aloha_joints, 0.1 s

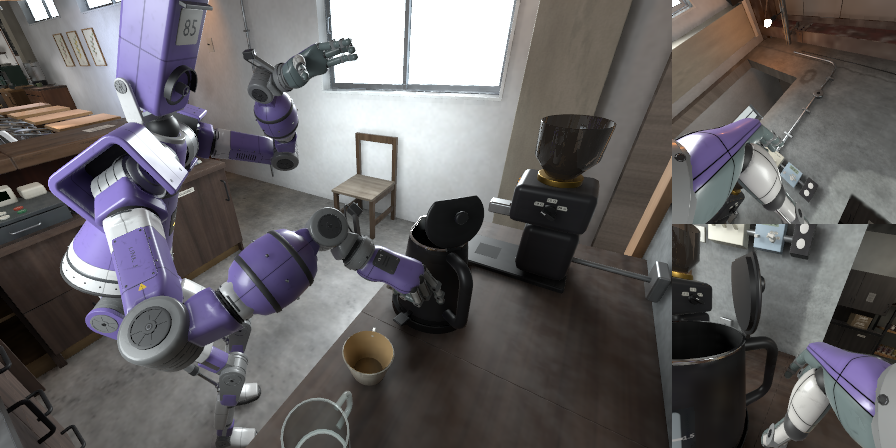R joints 56 60 -22 110 25 -72 80, 589 -383 152, 41 12 -90, 69 -69 22, 52, tips 15 0 124, 15 92 126, 6 43 73, -10 40 66. L joints 94 14 -33 128 19 -67 106, 487 -71 543, 33 -95 -2, -86 -29 -42, 96, tips 15 12 123, 21 -106 124, 4 -106 125, -13 -107 122. Torso joints 400. Camera 395 -815 592, 10 85 -51, 99 -15 -7
[1.634, 0.243, -0.577, 2.236, 0.330, -1.171, 1.846, 1.00, 0.015, 0.012, 0.123, 0.021, -0.106, 0.124, 0.004, -0.106, 0.125, -0.013, -0.107, 0.122, 0.977, 1.050, -0.376, 1.918, 0.443, -1.261, 1.393, 0.54, 0.015, 0.000, 0.124, 0.015, 0.092, 0.126, 0.006, 0.043, 0.073, -0.010, 0.040, 0.066, 0.400]

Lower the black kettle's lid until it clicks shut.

[1.634, 0.243, -0.577, 2.236, 0.330, -1.172, 1.846, 1.00, 0.015, 0.012, 0.123, 0.021, -0.106, 0.124, 0.004, -0.106, 0.125, -0.013, -0.107, 0.122, 1.013, 1.100, -0.369, 1.885, 0.520, -1.140, 1.238, 0.56, 0.015, 0.000, 0.124, 0.015, 0.093, 0.125, 0.006, 0.043, 0.074, -0.010, 0.040, 0.066, 0.400]
